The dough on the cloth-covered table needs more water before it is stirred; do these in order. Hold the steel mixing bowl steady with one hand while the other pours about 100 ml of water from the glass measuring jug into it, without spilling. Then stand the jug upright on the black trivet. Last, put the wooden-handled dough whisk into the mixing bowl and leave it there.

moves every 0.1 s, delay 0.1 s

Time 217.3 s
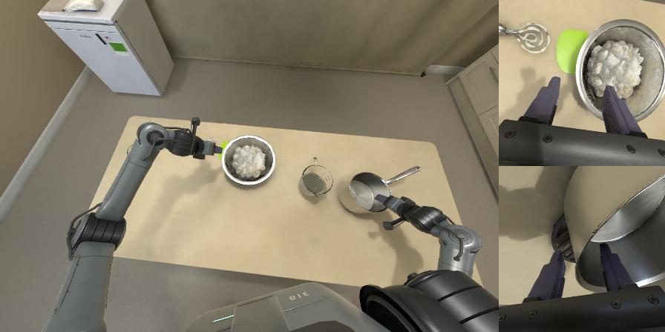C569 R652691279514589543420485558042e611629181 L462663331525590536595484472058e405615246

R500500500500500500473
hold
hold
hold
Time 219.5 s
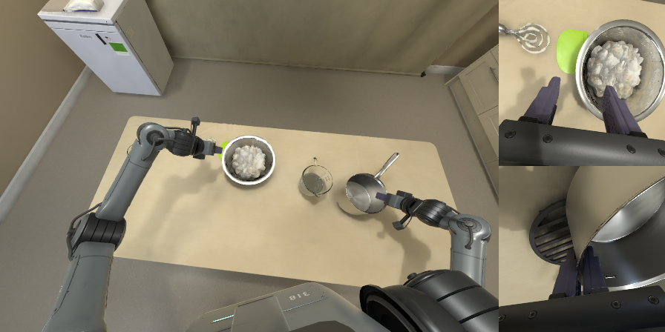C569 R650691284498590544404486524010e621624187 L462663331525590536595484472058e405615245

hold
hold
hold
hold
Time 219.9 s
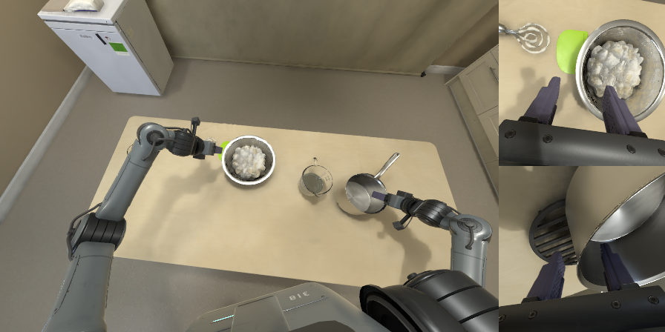C569 R650691284497589545404485524050e621624187 L462663331526590536595484472058e405615245

hold
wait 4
R500495497
R500488494
R501478490 L500500500
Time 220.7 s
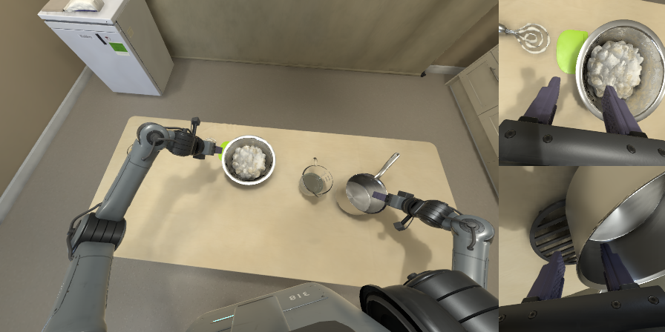C569 R650689283497590544404485524050e621624186 L462663331525590536595484472058e405615245

R502469486
R502464484e511477482
R501466485e512474482
R501474489e507482488
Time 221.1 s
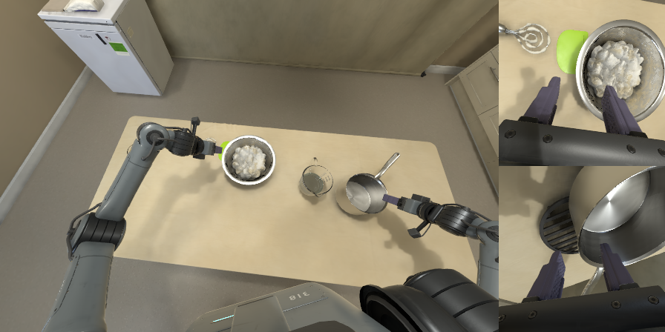C569 R650675277497590544404485524050e623617180 L462663331526590536595484472058e405615246

R500484494
R499493498
hold
hold
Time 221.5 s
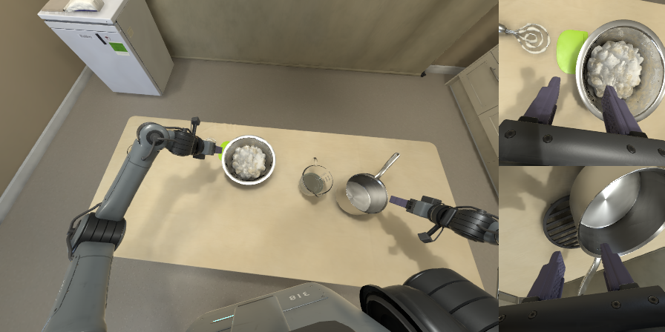C569 R650669275497589545404485524050e625612177 L462663331526590536595484472058e405615246

R495501504501494497505 L500502501
R488501508501489494500 L501504502e497497501
R484500510501486492500 L502507503e497495502
R483500511501484491500 L502509504e499497502
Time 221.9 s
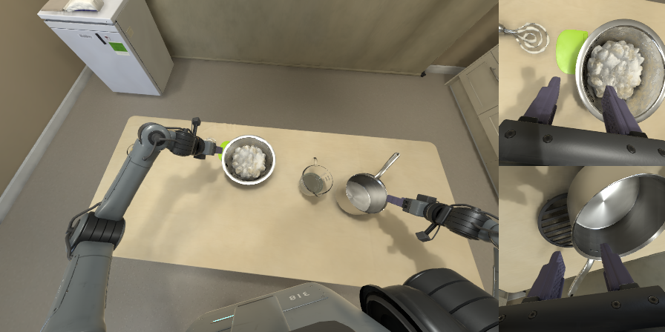C569 R648669276497589545402489516050e625613177 L462664331526590536595484472058e404614246

R483501511501484491500 L504514506e503501501
R483501511502484491500 L505518507
R483500511502484490500 L506519507
R482500511501484491500 L505518507
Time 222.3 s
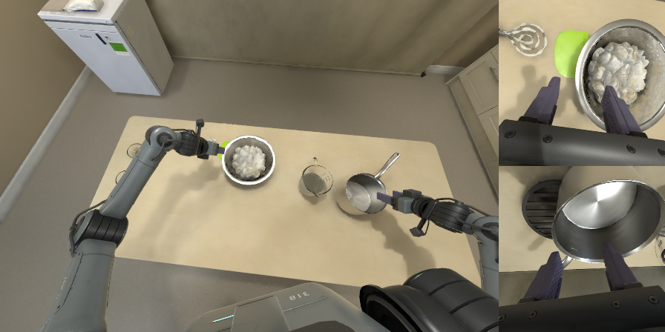C569 R639670282499589546401505488055e626613178 L464671334526590536595484472058e406614247

R482501511501484491500 L504515506501499500500
R483501512501483491500 L504511505
R483500511501483491500 L502508503
R483500511501484491500 L501505502
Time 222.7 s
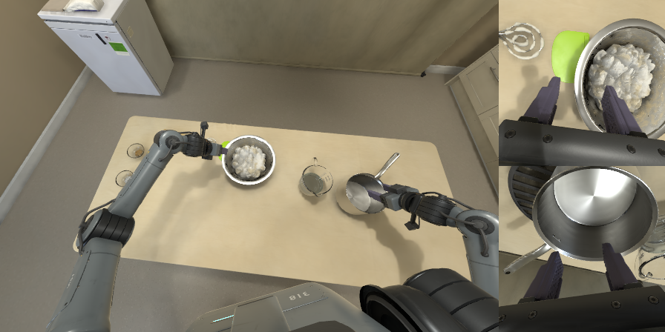C569 R631670287499588547409519464055e627613180 L466677336525589537595485473058e409616247

R483501511500484492500
R484501511500483492500
R485500511500483492500
R484501511499484492500
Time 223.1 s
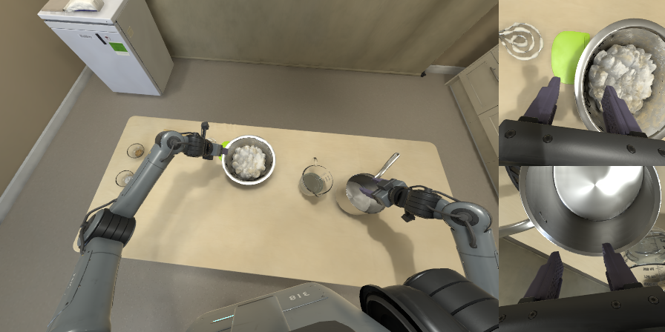C569 R624670292499588548424530442055e630613184 L466678337525589537595485473058e409616247

R484501511499483492500
R485500511499483493500
R485501510498483493500
R486501509498483493500
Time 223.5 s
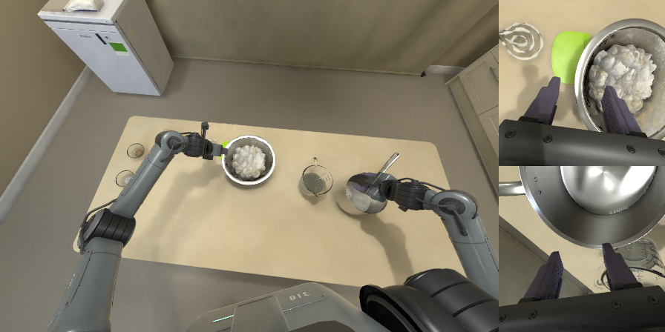C569 R618671296497589546442536427055e635611192 L466678337525589537595485473058e409616247

R486501510498483493500
R486501510497483493500
R487501510496484493500
R488501509496484493500
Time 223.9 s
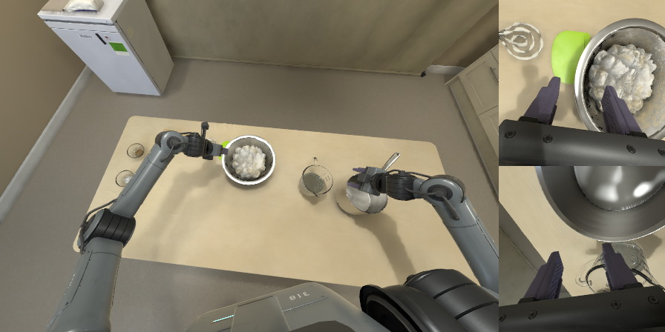C569 R611671301496591541471538412055e640608202 L466678337525589537595485473058e409616247

R488501509496483493500
R488501509496483493500
R488501510496483494500
R487501509496482495500
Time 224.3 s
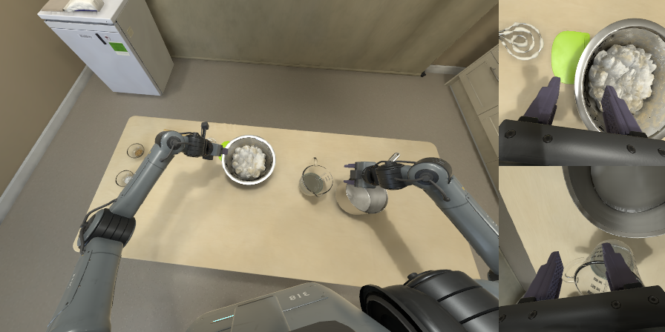C569 R606672305497594534499534406055e645602216 L466678337525589537595485473058e409616247

R487501509496482495500
R488501509496483495500e504477535
R489500509496483496500
R489500509495482497500
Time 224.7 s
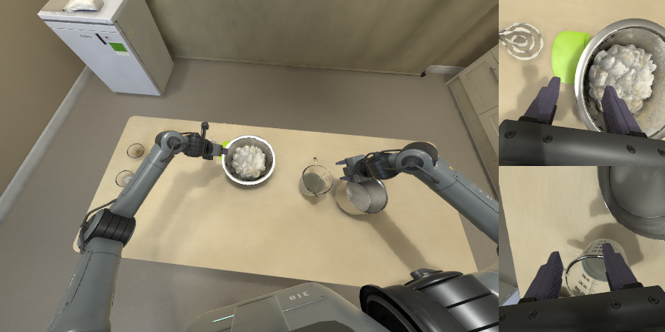C569 R600672309496596527527527408055e647593231 L466678337525589537595485473058e409616247

R489501509495482497500
R489501508495483497500
R488502508495483497500e489513522
R488501508495482498500e490506523 L500500500
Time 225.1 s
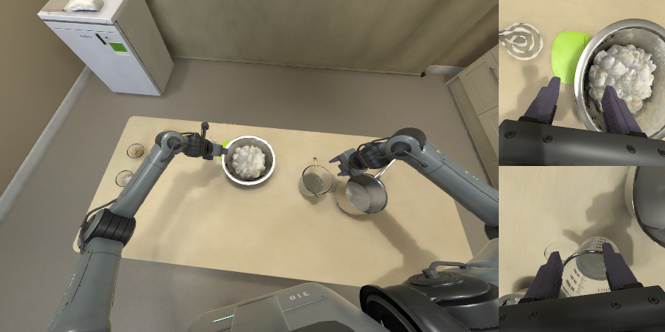C569 R595673313494598518552518416055e645592243 L466678337525589537595485473058e409616247

R490500509495482498500e489506523
R490500509494482499500e487507523
R489501508494482499500e486506523
R489501508495483499500e487500524
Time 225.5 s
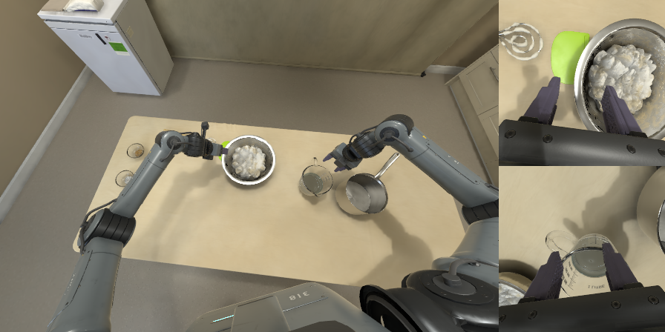C569 R591673316493599509571511431055e640595253 L466678337525589537595485473058e409616248

R490501508494483499500e489491526
R491500508494482500500e488486528
R491500509494482500500e487486527
R491500508494483499500e485486527
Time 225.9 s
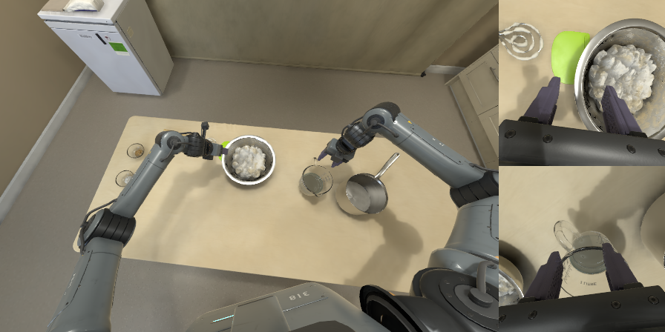C569 R586673320493600497589505455055e634592264 L466678337525589537595485473058e409616247

R491500507494483499500e483485527
R491500508494482499500e481486526
R492501508495484500500e482487523
R493501506495486500500e484489518
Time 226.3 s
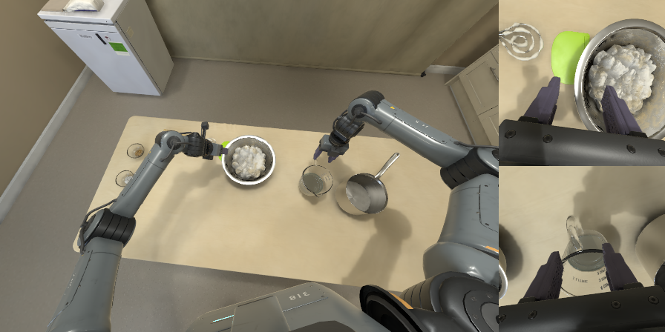C569 R583674323496599488597501477055e627586276 L466678337525589537595485473058e409616248

R497500503497492499500e489494512
hold
R500500499500500500500
hold
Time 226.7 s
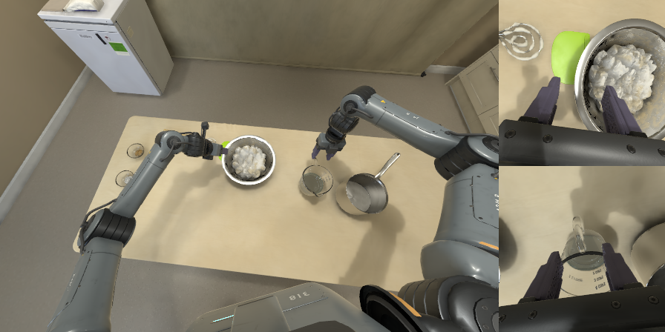C569 R581673325498598483599500489055e622583282 L466678337525589537595485473058e409616248

R500501500 L500501501
R500505500 L501506503
R500511498e498500502 L504512505
R499521496e497498503 L507520508
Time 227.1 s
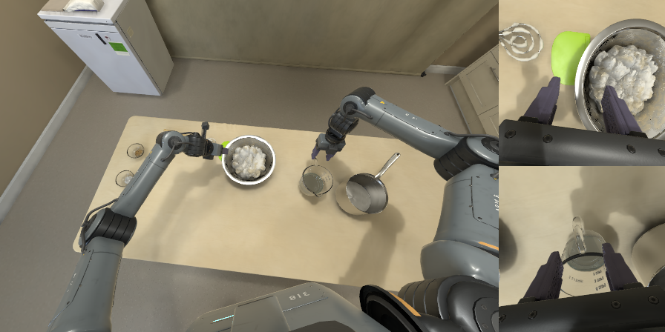C569 R581675325498599483599500489055e622583281 L466680338525589537595485473058e410616248

R499528495500499500500e495500504 L508526510
R499531495e494507503 L508529511
R498531495e494511502 L508528512500500500500
R499526495 L506523509
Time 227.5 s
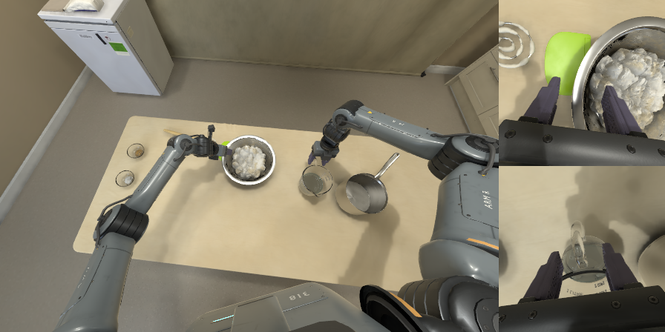C569 R581688323498598482600500490055e620584283 L470692342525589537595484473058e416618250

R500519497 L504515506500500500460
R499516497 L502507503500500500460
R499514497 L501502501500500500460
R500512498
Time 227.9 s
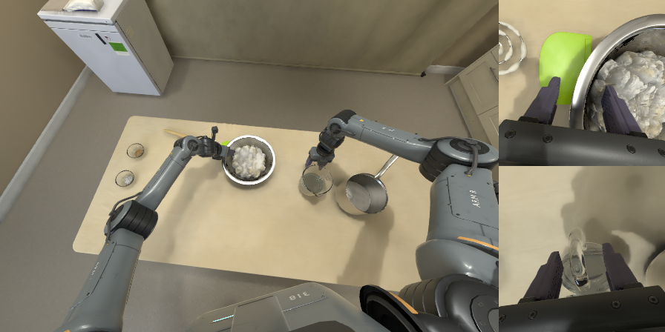C569 R580696321498598483600500490055e618588283 L471697345525590537595484473058e422618253

R500509499
R500505500 L500499501500500500460
L499499500500500500470
R500500500
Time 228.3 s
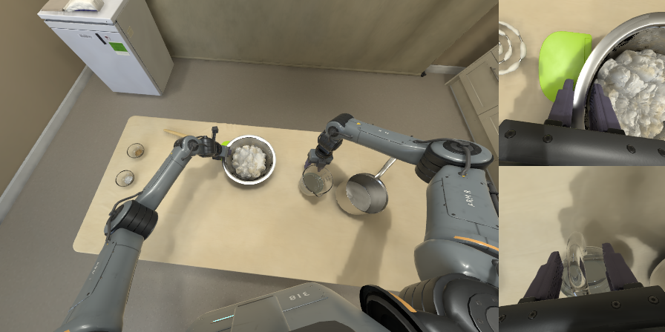C569 R580699321498598483600500490055e617590284 L472697344526590536595484472025e422618253

R500499501500499500460
R500499501500499500460
R500500501500500500460 L500499502
R500500500500501500460
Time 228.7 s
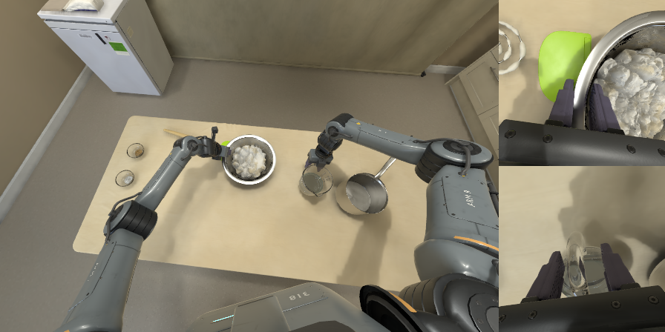C569 R580699321498598483600500491044e617590284 L472697344526589536594484472024e422618253

R500500500500500500463
hold
hold
hold
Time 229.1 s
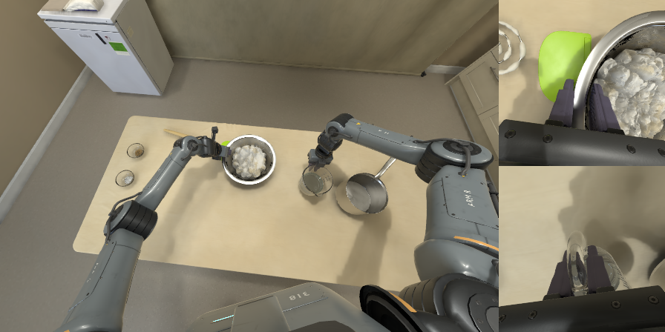C569 R580699321498598483600500491018e617590284 L472697344526589536594484472024e422618253

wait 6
R501499501
hold
hold
R501493502
R501486502
R500478505501501500500
R499474507499503500500
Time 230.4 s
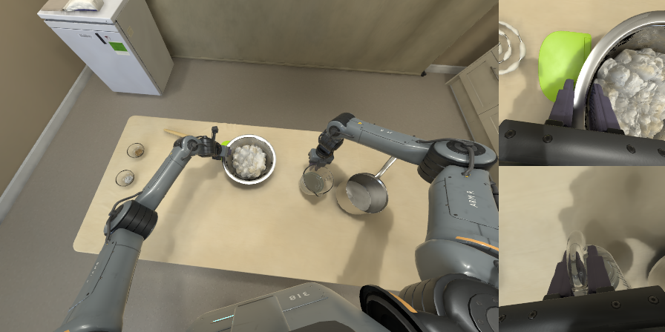C569 R581697321499599484600500491018e618589283 L472697344526589536594484472024e422618253

R497473514499507500500
R495478521500511499500
R495486526501513499500
R495493527501514498500
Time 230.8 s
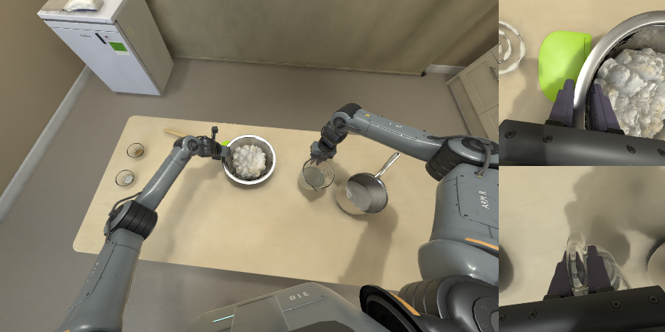C569 R580688326498599487598499480018e619586283 L472697344526589536595484472024e422618253

R495495527501514498500
R495495527501514499500
R495494527501514499500
R495494527501514499500
